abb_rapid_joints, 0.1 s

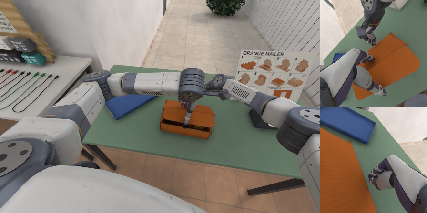R joints 78 5 -103 46 120 -41 -27, 655 70 844, -18 12 -98, 56 83 0, 0, tips 14 42 124, 21 52 126, 4 51 125, -12 51 121, -27 53 109. L joints 68 28 -73 117 49 -104 87, 477 57 957, -19 -4 -98, -97 -16 20, 95, tips 15 10 124, 20 -96 127, 4 -104 126, -13 -103 121, -28 -102 104. Torso joints 704. Base. Head 24 51. Camera 120 31 1411, 58 25 -77, 40 -92 0
T_ROB_R: MoveAbsJ [78.4,5.0,-103.1,45.7,119.9,-40.8,-26.8], vmax, fine, tool0;
T_ROB_R: g_MoveTo 0.0;
T_ROB_R: Set_thumb [14.1,42.3,123.7];
T_ROB_R: Set_index [21.3,51.6,125.8];
T_ROB_R: Set_middle [4.1,51.4,124.8];
T_ROB_R: Set_ring [-12.0,51.2,121.3];
T_ROB_R: Set_little [-27.5,53.0,109.2];
T_ROB_L: MoveAbsJ [68.3,28.4,-72.9,116.8,49.2,-103.7,86.9], vmax, fine, tool0;
T_ROB_L: g_MoveTo 94.6;
T_ROB_L: Set_thumb [15.3,9.6,123.8];
T_ROB_L: Set_index [20.5,-95.8,126.5];
T_ROB_L: Set_middle [3.6,-104.1,125.5];
T_ROB_L: Set_ring [-12.8,-103.1,121.5];
T_ROB_L: Set_little [-28.0,-101.8,103.7];
Set_torso [704.2];
Set_base [0.0,0.0,0.0];
Set_head [23.6,50.6];

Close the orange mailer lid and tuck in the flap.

T_ROB_R: MoveAbsJ [78.8,6.3,-103.9,48.9,119.0,-39.5,-24.8], vmax, fine, tool0;
T_ROB_R: Set_thumb [14.9,44.8,122.9];
T_ROB_R: Set_index [21.1,48.1,124.5];
T_ROB_R: Set_middle [4.3,51.6,124.4];
T_ROB_R: Set_ring [-12.0,51.9,121.3];
T_ROB_R: Set_little [-27.6,53.1,109.2];
T_ROB_L: MoveAbsJ [68.4,28.2,-72.2,115.1,50.8,-103.3,85.6], vmax, fine, tool0;
T_ROB_L: g_MoveTo 89.9;
T_ROB_L: Set_thumb [15.3,5.5,124.4];
T_ROB_L: Set_index [21.5,-98.8,126.5];
T_ROB_L: Set_middle [3.6,-100.9,125.7];
T_ROB_L: Set_ring [-12.9,-99.7,121.5];
T_ROB_L: Set_little [-28.0,-99.5,105.4];
Set_base [0.1,-0.2,0.0];
